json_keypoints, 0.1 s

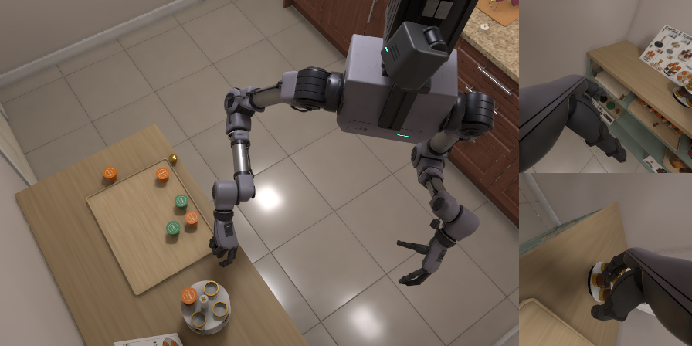R 408 -438 116, 40 -41 -82, 71 71 -1, 57, tips 15 11 124, 24 83 125, 5 83 125, -11 40 66, -27 38 59. L 357 142 208, -2 -72 -69, -95 -20 23, 96, tips 15 12 123, 26 -105 124, 5 -106 125, -16 -106 122, -40 -102 103. Base. Camera 928 -229 1614, -49 -8 -87, -19 98 2
{"right": {"points": [359.3, -389.1, 213.6, 380.6, -465.7, 115.8, 435.0, -411.0, 115.3], "thumb": [14.6, 10.7, 124.4], "index": [23.8, 82.9, 125.4], "middle": [5.0, 82.8, 125.3], "ring": [-11.3, 40.3, 65.6], "little": [-27.1, 37.9, 59.0]}, "left": {"points": [359.3, 228.7, 291.2, 301.5, 130.8, 221.6, 412.0, 153.7, 194.5], "thumb": [15.0, 12.0, 123.1], "index": [25.9, -105.4, 124.4], "middle": [5.0, -106.2, 125.3], "ring": [-16.1, -106.3, 121.7], "little": [-39.7, -102.0, 103.2]}, "base": [0.0, 0.0, 0.000]}

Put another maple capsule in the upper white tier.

{"right": {"points": [359.1, -388.8, 213.8, 380.3, -465.3, 115.9, 434.7, -410.7, 115.4], "thumb": [14.7, 10.7, 124.4], "index": [24.0, 83.0, 125.4], "middle": [5.0, 82.3, 125.2], "ring": [-11.5, 40.0, 65.4], "little": [-27.4, 38.0, 58.7]}, "left": {"points": [359.1, 229.1, 291.4, 301.4, 131.2, 221.8, 411.9, 154.0, 194.7]}, "base": [0.0, -1.0, -0.005]}
